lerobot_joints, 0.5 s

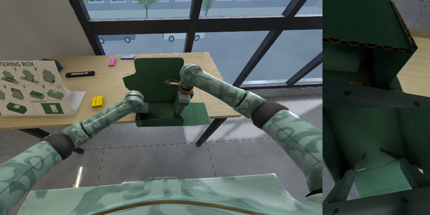R joints 58 27 -63 91 95 -111 5, 493 -119 865, 3 11 -99, 100 -10 2, 88. L joints 45 20 -62 93 53 -104 -93, 507 107 804, 39 8 -92, 5 99 11, 24. Torso joints 342. Base. Camera 132 -3 1367, 57 -3 -82, -6 -100 0
{"right_j1.pos": 58.4, "right_j2.pos": 26.7, "right_j3.pos": -62.5, "right_j4.pos": 90.5, "right_j5.pos": 94.7, "right_j6.pos": -111.1, "right_j7.pos": 5.2, "right_grip.pos": 80, "left_j1.pos": 44.8, "left_j2.pos": 20.2, "left_j3.pos": -62.4, "left_j4.pos": 92.7, "left_j5.pos": 53.3, "left_j6.pos": -104.4, "left_j7.pos": -93.5, "left_grip.pos": 22, "t1.pos": 341.5, "forward.pos": 0.0, "left.pos": 0.0, "turn_left.pos": 0.0}

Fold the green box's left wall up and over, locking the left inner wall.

{"right_j1.pos": 57.6, "right_j2.pos": 26.3, "right_j3.pos": -62.8, "right_j4.pos": 88.8, "right_j5.pos": 93.2, "right_j6.pos": -110.3, "right_j7.pos": 3.8, "right_grip.pos": 81, "left_j1.pos": 43.8, "left_j2.pos": 19.6, "left_j3.pos": -64.6, "left_j4.pos": 90.5, "left_j5.pos": 47.1, "left_j6.pos": -101.0, "left_j7.pos": -93.0, "left_grip.pos": 21, "t1.pos": 339.7, "forward.pos": 0.0, "left.pos": 0.1, "turn_left.pos": 0.0}
